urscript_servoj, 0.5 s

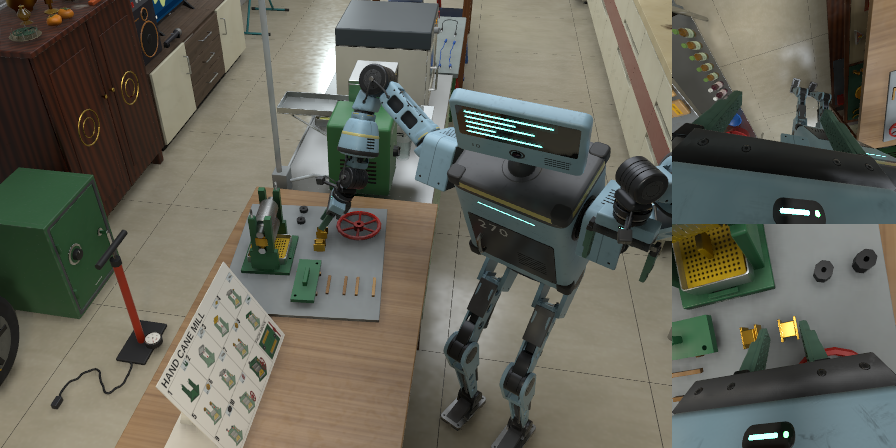R joints 43 126 -73 135 26 -35 -56, 234 -600 83, 29 -41 -87, -82 -57 -1, 42. L joints 21 130 42 102 -41 107 -142, 347 334 494, 0 0 -100, 0 -100 0, 110. Torso joints 410. Base. Camera 1457 558 1390, -58 -53 -62, -65 76 -3
servoj([0.7475, 2.2022, -1.2753, 2.3510, 0.4562, -0.6086, -0.9814]) # right
rq_move(158) # right
servoj([0.3606, 2.2752, 0.7366, 1.7766, -0.7185, 1.8683, -2.4866]) # left
rq_move(0) # left
set_torso([0.410])
set_base([0.000, 0.000, 0.0000])

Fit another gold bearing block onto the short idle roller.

servoj([0.7588, 2.0876, -1.3240, 2.2977, 0.3713, -0.6768, -0.9343]) # right
rq_move(164) # right
servoj([0.3611, 2.2740, 0.7362, 1.7767, -0.7190, 1.8689, -2.4871]) # left
set_base([0.000, 0.000, 0.0002])
